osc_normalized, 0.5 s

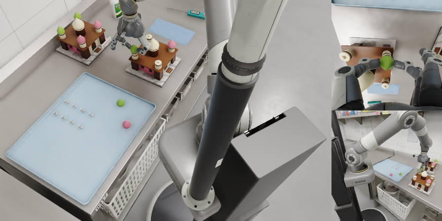R 656 19 136, 0 -1 -100, 85 52 0, 30, tips 0 -28 158, 30 95 176, 0 26 159, -30 97 176. Base. Camera -227 360 1031, 49 -28 -83, -49 -87 1

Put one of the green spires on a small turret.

[-0.002, 0.000, -0.076, 0.000, 0.000, 0.000, 0.79, 0.000, 0.000, 0.000, 0.000, 0.000, 0.000, 0.000, 0.000, 0.000, 0.000, 0.000, 0.000, 0.000, 0.000, 0.000]
